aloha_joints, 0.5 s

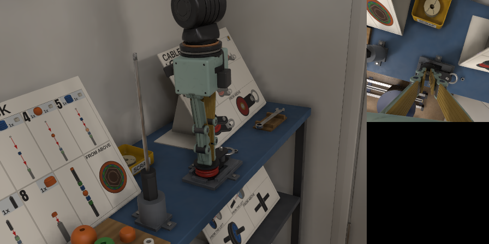R joints 17 41 111 -1 27 156, 720 -206 67, 0 -1 -100, 15 -99 1, 12. Torso joints 47. Camera 272 506 495, 54 -75 -38, -83 -56 -7
[0.288, 0.724, 1.943, -0.013, 0.472, 2.719, 0.07, 0.047]

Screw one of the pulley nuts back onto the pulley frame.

[0.288, 0.725, 1.943, -0.013, 0.470, 2.729, 0.13, 0.047]
